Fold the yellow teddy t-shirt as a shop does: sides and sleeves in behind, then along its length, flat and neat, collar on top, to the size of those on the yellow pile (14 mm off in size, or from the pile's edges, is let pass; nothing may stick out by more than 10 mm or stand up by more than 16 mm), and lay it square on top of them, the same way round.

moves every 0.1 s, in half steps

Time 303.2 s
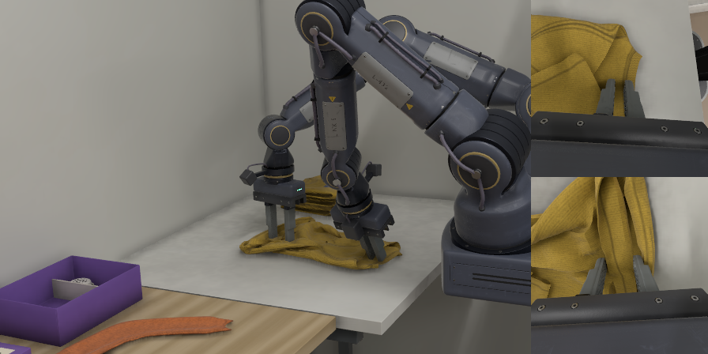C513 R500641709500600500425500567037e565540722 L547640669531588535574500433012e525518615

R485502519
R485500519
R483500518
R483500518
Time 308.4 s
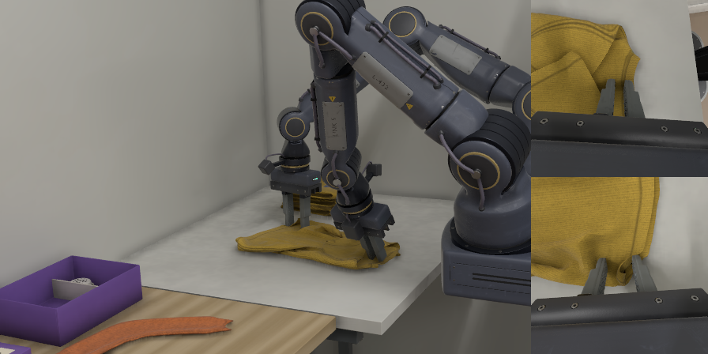C513 R510641729500600501426499567034e574536733 L548640669531589535574500433012e525518615

R498500503
R496500507
R493500512
R489500515
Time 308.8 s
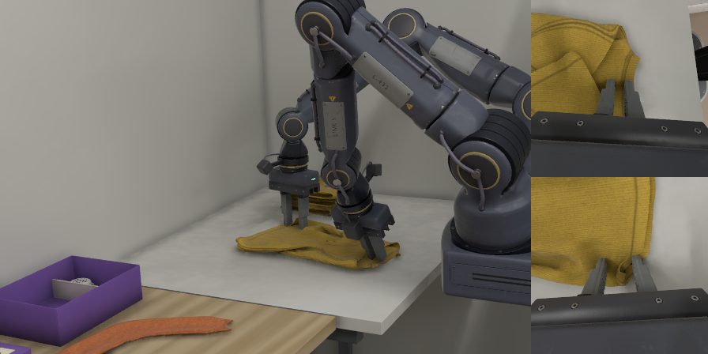C513 R508641730500600500426499567034e573538733 L548640669531589535574500433012e525518615

R488500516
R488502516 L504502498
R487502518
R486500520 L503504499
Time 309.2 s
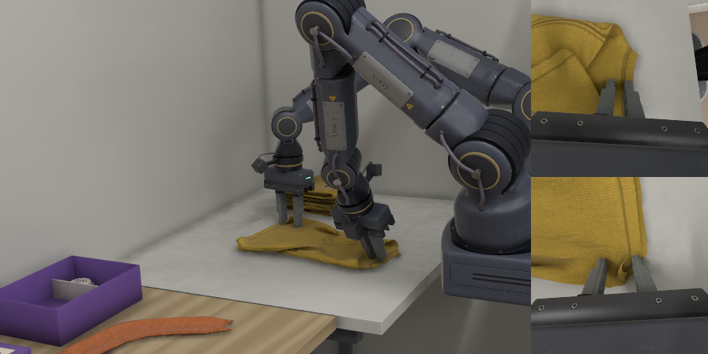C513 R506641734500600500426499567034e572540734 L548640669531589535574500433012e525518615

R486500520
R486500517
R485500519
R486500520
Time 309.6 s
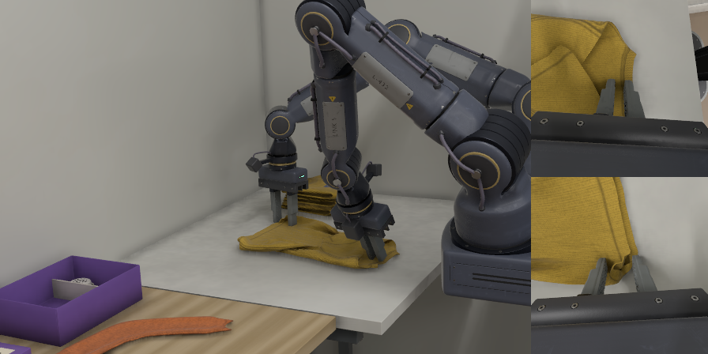C513 R502641738500600500426500567034e571544734 L548640669531589535574500433012e525518615

R487500518
R487500518502500501497
R488500516502500501490
R491500511 L504502498
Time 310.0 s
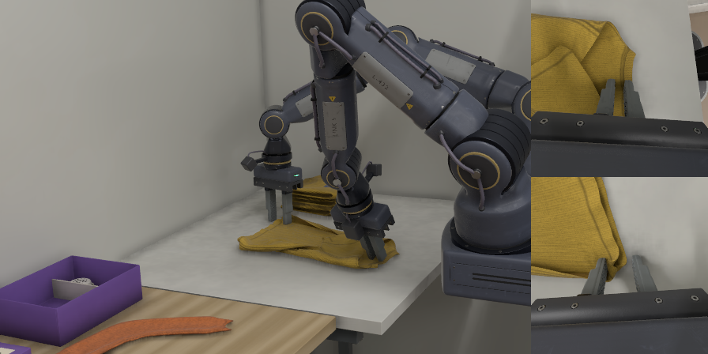C513 R500641742500600501426499567035e569547735 L548640669531589535574500433012e525518615

R495500509
R497500505 L503504499
R498500503500500500509
hold
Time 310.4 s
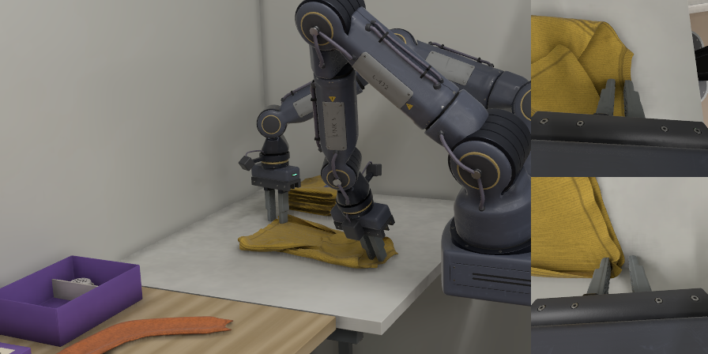C513 R499641743500600500426500567025e569548734 L548640669531589535574500433012e525518615

hold
hold
R503500499
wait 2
L504502498
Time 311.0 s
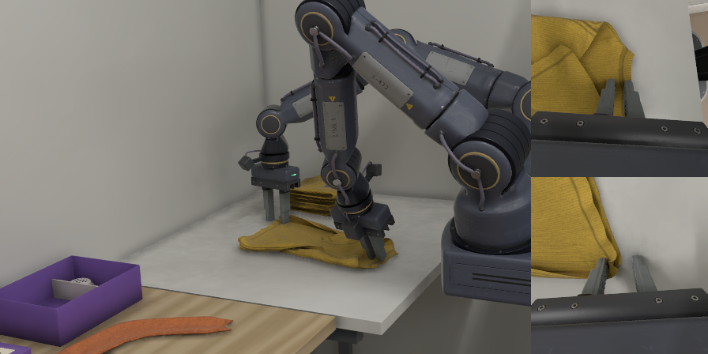C513 R499641743500600500426500567034e569548734 L548640669531589535574500433012e525518615

R499494502 L504496498
R499486502 L503488499499498497503
R499476502 L500476500494488494500
R500468500499502502500 L499468502490476494500
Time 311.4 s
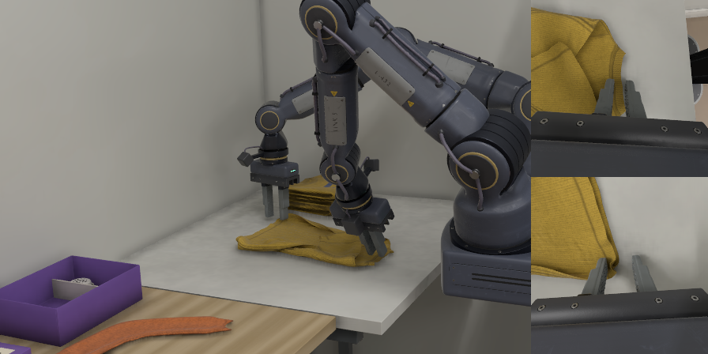C513 R498638743500600500426500567034e569547734 L547637669531589534578496438015e527516614

R503460499499510502500 L497474505488472493500
R506460497500518500500 L492486509486472492500
R506474494500524500500 L489494512486472492500
R506486494500530500500 L491496511488472493500
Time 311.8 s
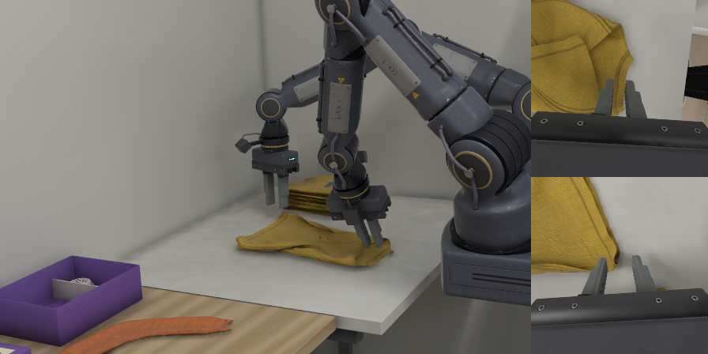C513 R499632743499600500436500577034e571542734 L546634671529590532589487456015e533511618

R506494497500532500500 L491496508490472494503
R505494499500532500500 L491494508488472493500
R505496499500532500500 L490494510488472493500
R506496497500532500500 L491494511488472493505
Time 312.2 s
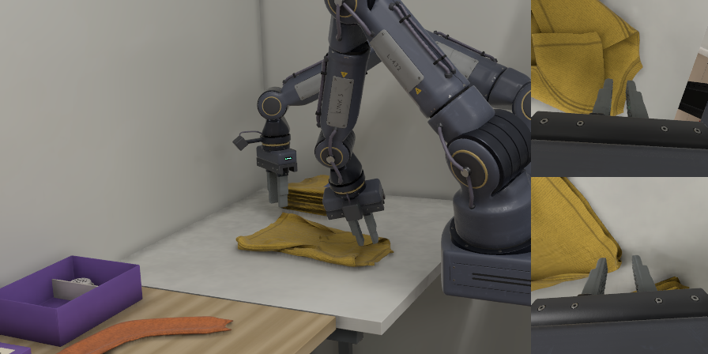C513 R500631743500600500456500590034e571540733 L543633673528591530595479477020e537509623

R506494497500530500500 L492496509490472494500
R506494497500530500500 L490496510489472496500
R506494497500530500500 L490494510489472496500
R506496497500530500500 L492494509490472494500e525496528
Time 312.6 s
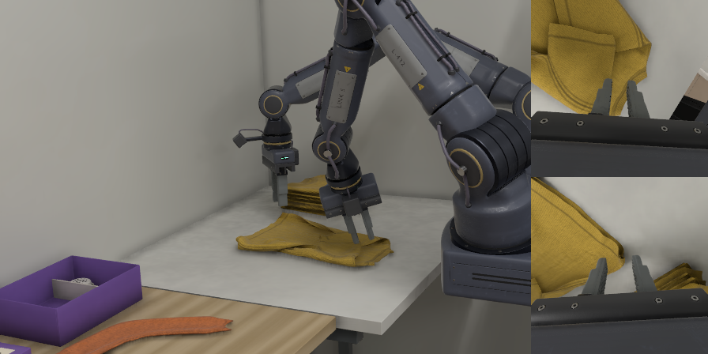C513 R501630742500600500477500597034e571538732 L541632675525593527597474498020e542508627

R506494497500532500500 L491494511490470494500e523496527
R506494497500532500500 L490494510490470494503e520498525
R505494499500532500500 L491494508489472496500
R506496497500530500500 L491496508489472496504
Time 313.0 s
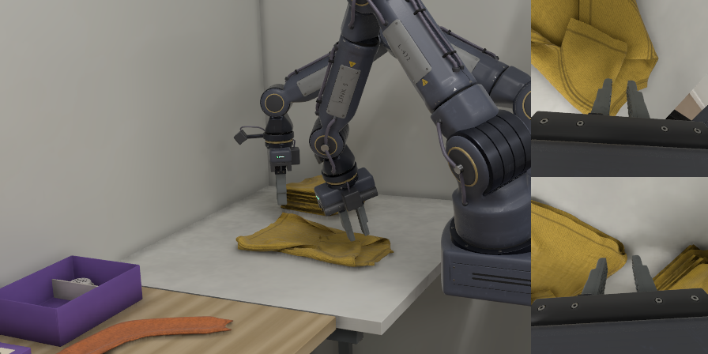C513 R502629742500600500500500600034e572537730 L539631678523594525594471521020e547507633

R506496497500530500500 L491494511491472495500
R506494497500532500500 L490494510491470495500
R506494497500532500500 L490494510490470497500
R506494497502530501500 L492496509490470497503
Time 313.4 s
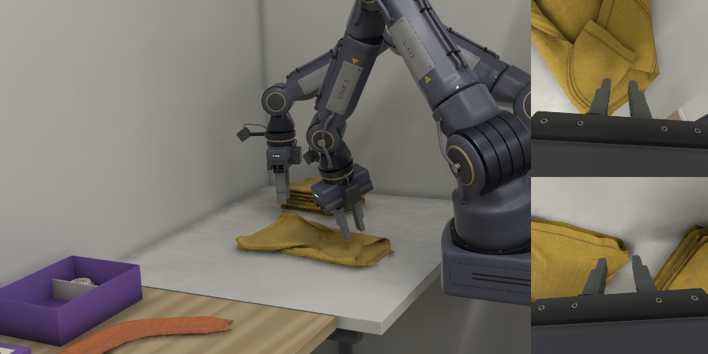C513 R503629741500600500522500597034e572535729 L537631680521595523586470542027e551507637

R505496499502530501500 L491494511490470497500
R505496496500530500500 L491494508491472495500
R505496496498532499500 L491494508491472495500
R506494497500532500500 L490496510490470497500
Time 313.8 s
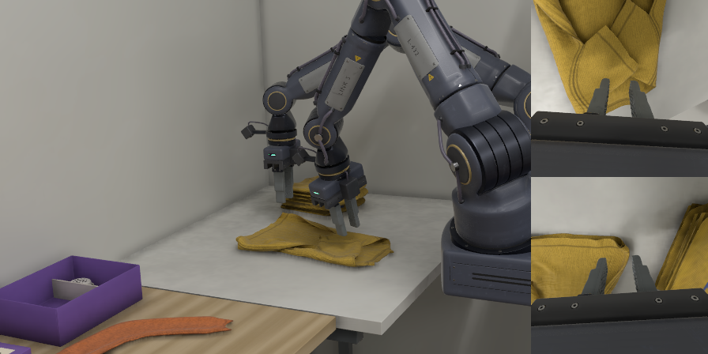C513 R503628741500600500544500590034e572533727 L534630682520596521574471561027e555507641

R506494497500530500500 L491494511490470497500
R506494497500530500500 L491494511492470498503
R505494499500532500500 L491494508492470498500
R505494496500530500500 L491494508492472498500
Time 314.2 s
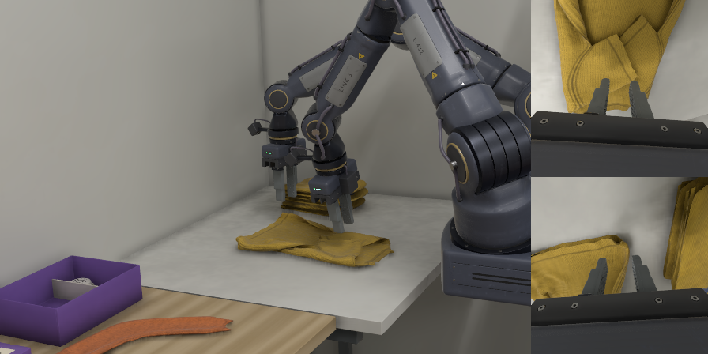C513 R504627741500600500563500578034e572531726 L532629685517597519558475578027e559508645

R504496498500518500500 L494496506496482500500
L500498500498494499500
L501500498
hold
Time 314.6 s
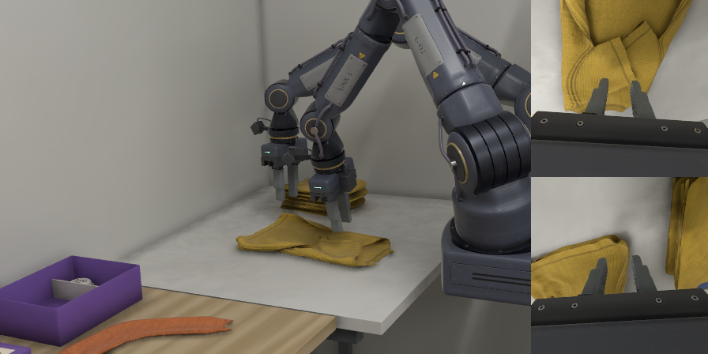C513 R505627741500600500567500574034e572531725 L532629685517597518553475581030e560509647

hold
hold
L501500503495490504500e523506520
L501504505490478506500
L504506509487474506500
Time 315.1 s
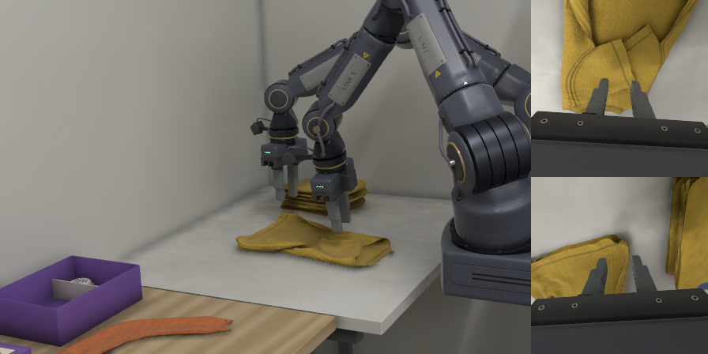C513 R505627741500600500567500575034e572531725 L532629686514598516548479585030e564510650

L504510509487472506503
L504510509487472506500
L504510509487474506500
L504510509487474506500
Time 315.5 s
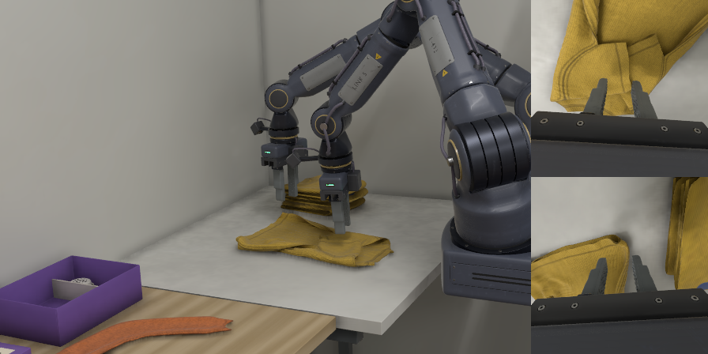C513 R505627741500600500567500575034e572531725 L532631688507599508530490595033e573513657

L504512509489474507500
L502512508489472507500
L502510508491474508500
L502506504494484506500
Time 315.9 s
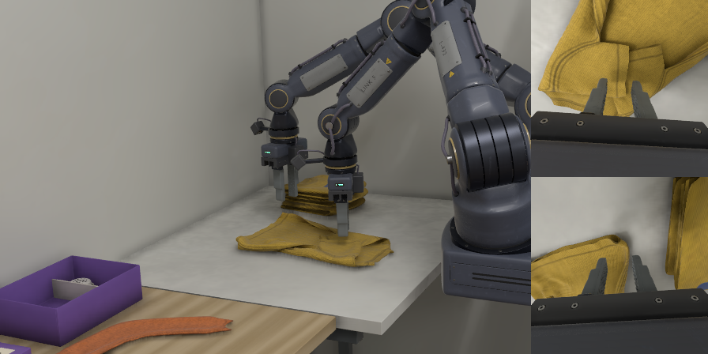C513 R505627741500600500567500575034e572531725 L533634690501600501512499599033e581519664

hold
hold
hold
hold
L503512499
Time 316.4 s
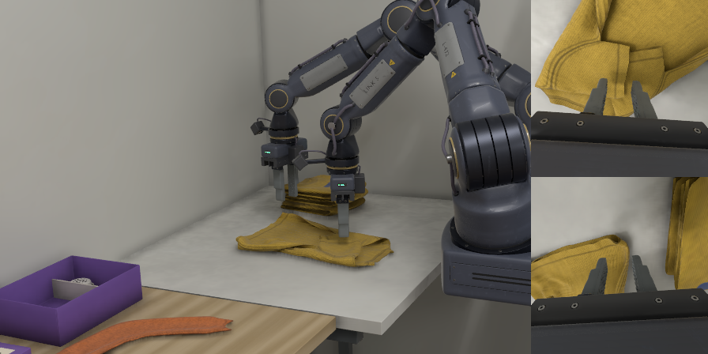C513 R505627741500600500567500575034e572531725 L533634691499600500509500600033e582520665

L503524499501500498500
L500524500
L499514497
L501508498
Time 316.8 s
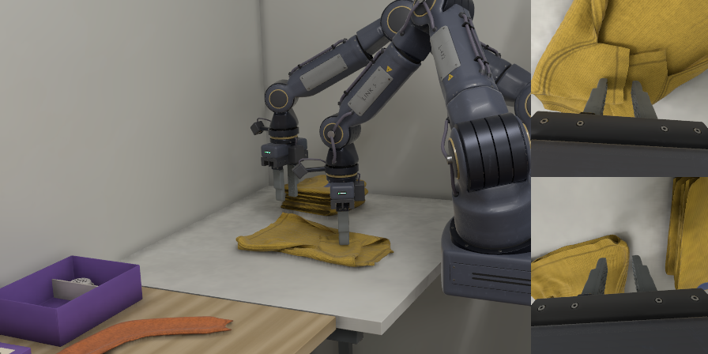C513 R505627741500600500567500575034e572531725 L533639691500600500509500600033e580522666

L501506498
L501504498
hold
hold
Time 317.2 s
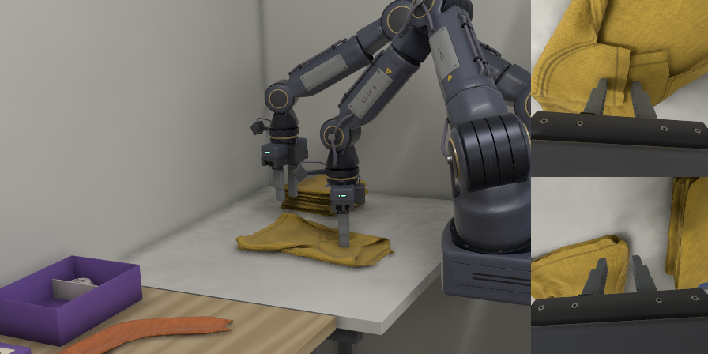C513 R505627741500600500567500575034e572531725 L533640691500600500509500600033e580522667

hold
L501498498500500500496
hold
hold
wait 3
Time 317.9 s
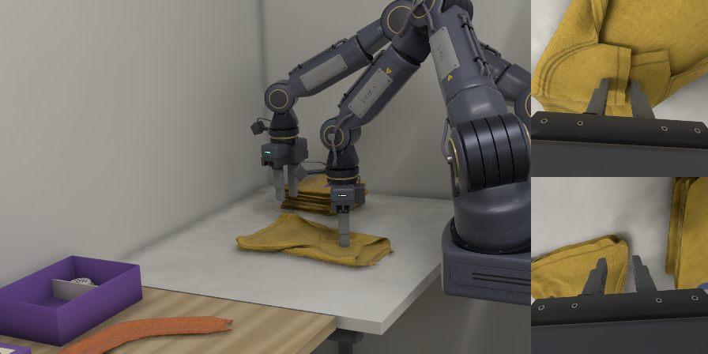C513 R505627741500600500567500575034e572531725 L533640691500600500509500600029e580522667

L501500498500500500497
L500500496
L500498493500500500494
L500498493
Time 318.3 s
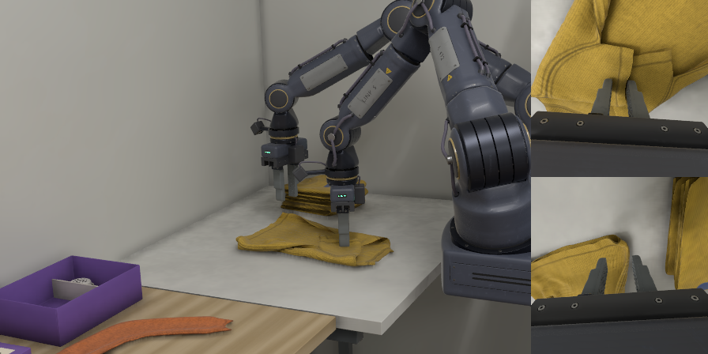C513 R505627741500600500567500575034e572531725 L533640690500600500509500600020e579522666

L501498494500500500496
L501498494
L501498494500500500496
L500500493
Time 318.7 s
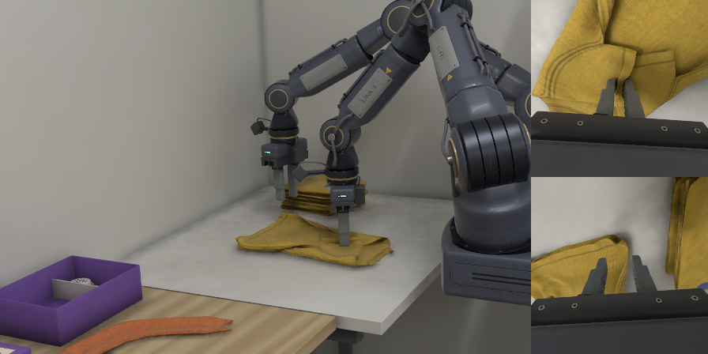C513 R505627741500600500567500575034e572531725 L533640689500600500509500600012e579522666

L500500493500500500497
L502498492
L502498492500500500497
L501498494
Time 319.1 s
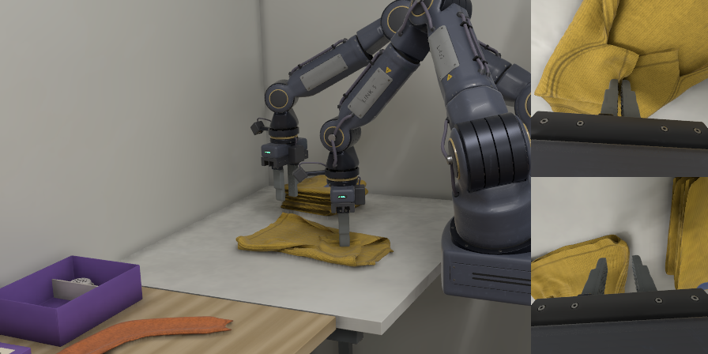C513 R505627741500600500567500575034e572531725 L533640688501600500509500600004e579521666

L500500493
hold
L500498496
hold
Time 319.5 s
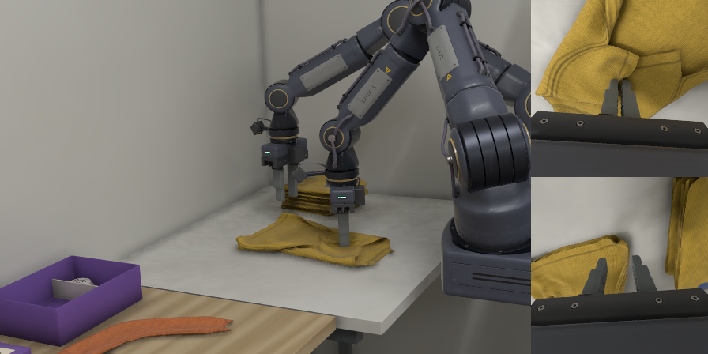C513 R505627741500600500567500575034e572531725 L532640687501600500509500600004e578521665

hold
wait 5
L500494496502502501500
L500488496504504500500e501492494
L500482496505506499500e497488489
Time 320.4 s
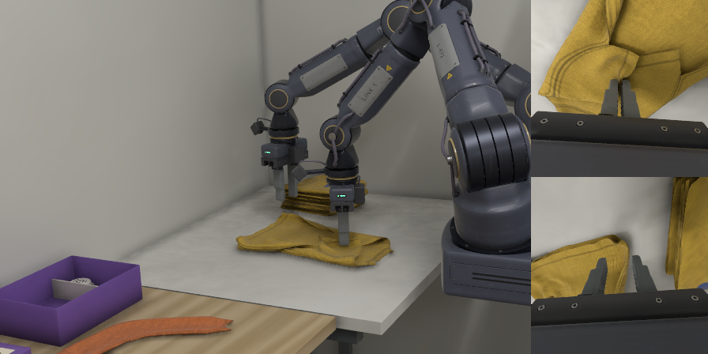C513 R505627741500600500567500575034e572531725 L532638687500600502511498599004e579520665

L499480495504508498500e490486485
L495476493505510496500e481480480
L493472492505514496500
L491466488507518495500
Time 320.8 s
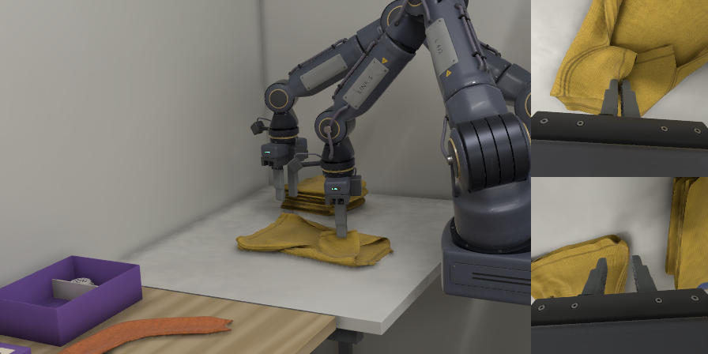C513 R505627741500600500567500575034e572531725 L531633686503600505519495598004e576516661

L488464481508520493500
L479460472510526494500
L473458463512532495500
L471462458515534495500
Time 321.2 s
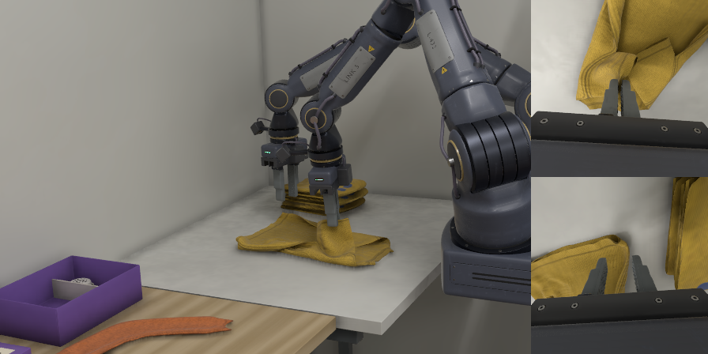C513 R505627741500600500567500575034e572531725 L526625680509599512538486591004e568509650

L469470454516534493500
L465480452517534494500
L462486450517534494500
L462492450519532495500e440500447
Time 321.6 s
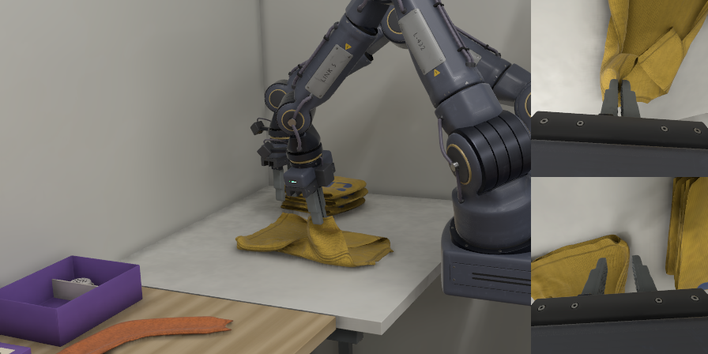C513 R505627741500600500567500575034e572531725 L519621670518596520558473577004e555505637

R503498499 L463500453518532497500
L466510455517530498500
L467520458517528498500
L471524462514524499500
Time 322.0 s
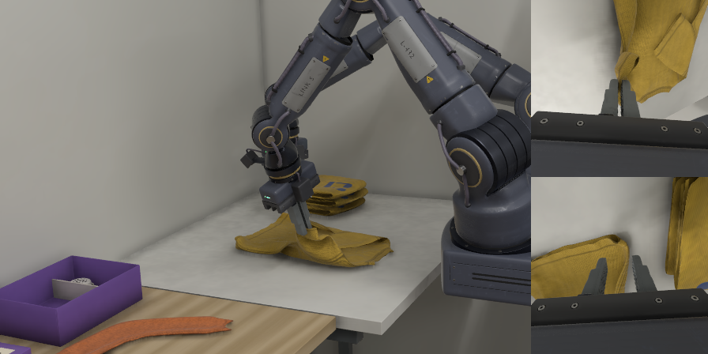C513 R505627741500600500567500575034e572531725 L511624661525593528571463559004e543507627

L478526471513520498500
L482524478512516500500
L484524479512514500500
L488522484509512501500
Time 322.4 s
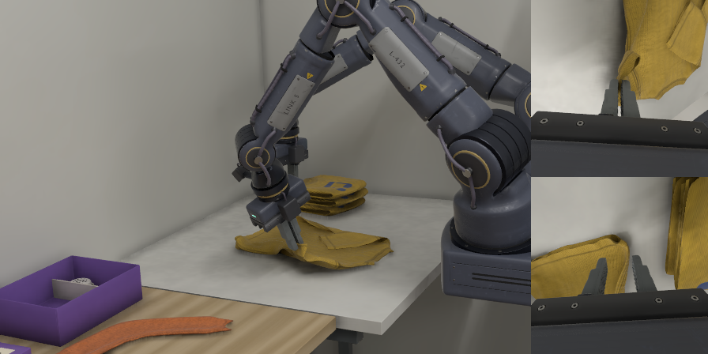C513 R505627741500600500567500575034e572531725 L507629656529590532577458547004e534512623

L491520488506510501500
L494518490506508501500
L496514491504506500500
L499508495
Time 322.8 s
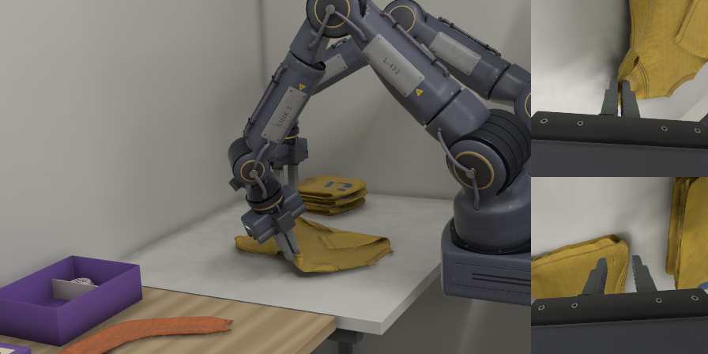C513 R505627740500600500567500575034e572531725 L505633654531589534580457542004e529515621

hold
hold
hold
R502508504500500500496
R505516507500500500494
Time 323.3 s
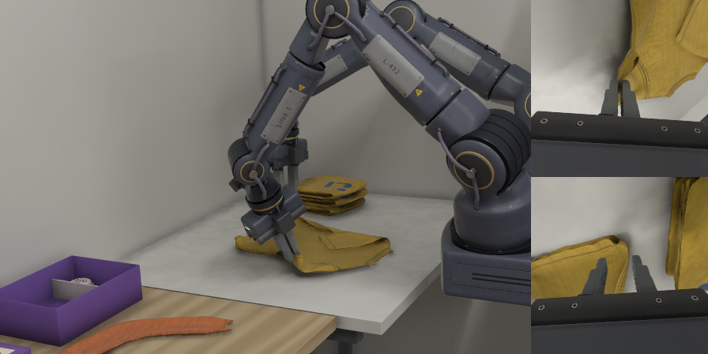C513 R505628741500600500567500575034e572531726 L505633654531589534580457542004e529515621

R507526511
R506530513
R506534510
R504534505
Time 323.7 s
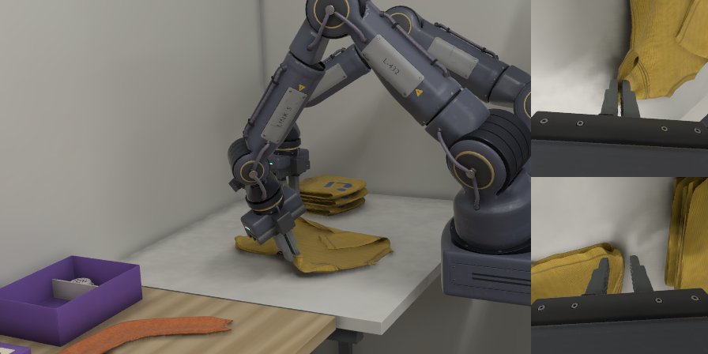C513 R506635743500600500567500575028e571535727 L505633654531589534580457542004e529515621

R503530502
R503526502
R502520501
R503514499
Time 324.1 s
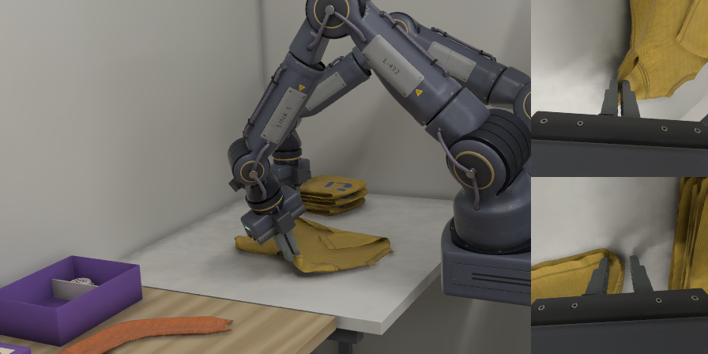C513 R506640744500600500567500575028e570538728 L505633654531589534580457542004e529515621

R501508498
hold
hold
R503500499
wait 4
R503502499
R503504499
R503504499500500500495
